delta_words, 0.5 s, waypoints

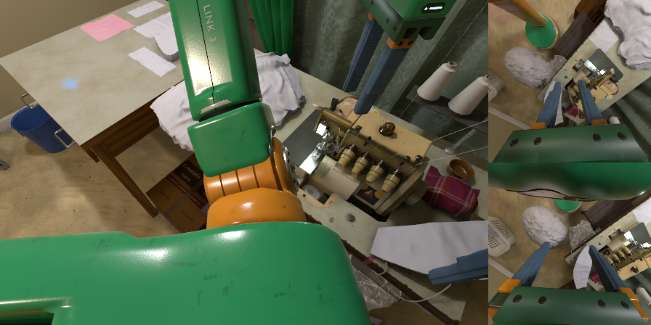R 169 213 -15, 0 100 0, -7 0 100, 80. L 156 222 260, 2 100 1, -11 -1 99, 34. Camera 1399, 0 83 55, 100 0 0

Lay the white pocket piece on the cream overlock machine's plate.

R left 1 tipaway 0 L left 63 down 169 away 73 tipaway 7 ccw 22 tipright 15 open 1
